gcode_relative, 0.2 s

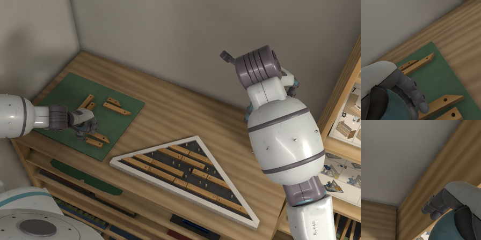R 716 60 568, 0 0 -100, 100 0 0, 119, tips 21 -14 152, 30 130 154, 6 130 155. L 410 643 66, -1 0 -100, -88 -48 1, 26, tips 21 -35 153, 34 -81 154, 9 -81 155. Base. Camera 54 -342 1391, 41 48 -78, 78 -62 3

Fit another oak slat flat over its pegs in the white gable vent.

T2 G91 G1 X1.2 Y-4.7 Z-2.5 A0.0 B0.0 C0.0 S29.5
T2 M100 (thumb) 0.1 2.0 0.0
T2 M100 (index) 0.0 -1.9 0.0
T2 M100 (middle) 0.0 -1.4 0.1
